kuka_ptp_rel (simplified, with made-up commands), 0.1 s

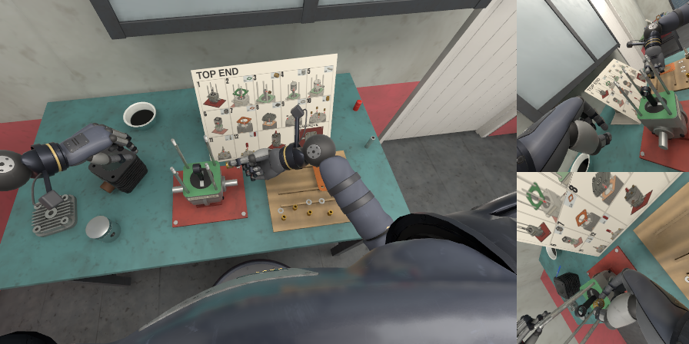R joints -6 17 -13 111 59 -66 96, 426 -40 169, 9 100 -2, 38 -5 -92, 5, tips 15 33 124, 15 62 125, 7 44 67, -10 41 59, -22 40 54. L joints 33 65 -54 104 117 -29 -61, 499 201 214, 21 -37 -91, -45 79 -42, 0, tips 15 -37 124, 16 -57 125, 6 -44 74, -10 -40 66, -21 -39 60. Torso joints 769. Base. Head -16 63. Camera 110 -17 732, 43 -12 -89, -27 -96 0

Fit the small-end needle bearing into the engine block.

R: PTP_REL {A1 0.16, A2 -1.02, A3 -0.77, A4 0.03, A5 -1.42, A6 0.19, A7 1.31}
R: GRIP(0.0)
